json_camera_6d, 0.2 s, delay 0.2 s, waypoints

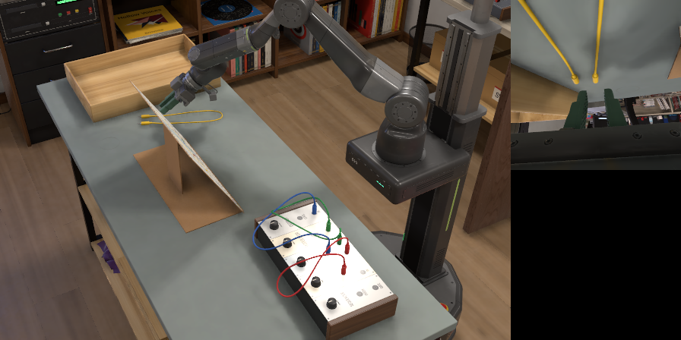R -302 -207 2141, -74 58 34, 16 64 -75, 22. Base. Camera 2118, 0 -77 -63
{"arm": {"position": [-0.302, -0.207, 2.141], "rotation": [0.655, 0.501, 0.565, 0.160, 0.640, -0.752], "gripper": 0.022}, "base": [0.000, 0.000, 0.000]}

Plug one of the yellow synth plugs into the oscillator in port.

{"arm": {"position": [-0.318, -0.200, 2.148], "rotation": [0.642, 0.535, 0.549, 0.138, 0.623, -0.769], "gripper": 0.022}, "base": [0.000, 0.000, 0.000]}
